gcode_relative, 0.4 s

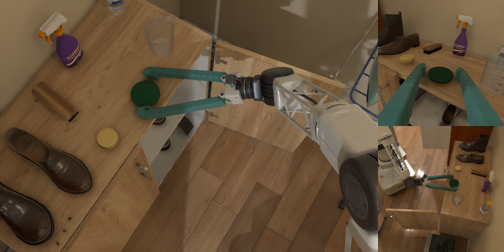R 981 377 851, 32 88 -36, 94 -34 0, 110. Camera 419 358 2045, 33 -7 -94, -22 -98 -1

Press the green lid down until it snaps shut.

G91 G1 X0.0 Y0.0 Z0.0 A0.0 B0.0 C0.0 S84.4
